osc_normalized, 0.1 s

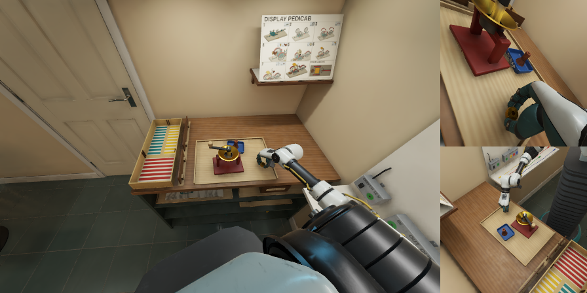R 409 -462 851, 0 0 -100, 98 20 0, 21, tips 15 29 124, 23 64 125, 6 66 125, -10 41 57, -22 41 51. Camera 62 -39 1551, 61 -27 -74, -41 -91 0

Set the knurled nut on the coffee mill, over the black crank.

[0.015, 0.033, 0.062, 0.001, 0.000, 0.062, 0.87, 0.000, 0.007, -0.002, 0.000, 0.000, 0.000, 0.000, 0.000, 0.000, 0.002, 0.007, -0.008, 0.000, 0.000, 0.000]
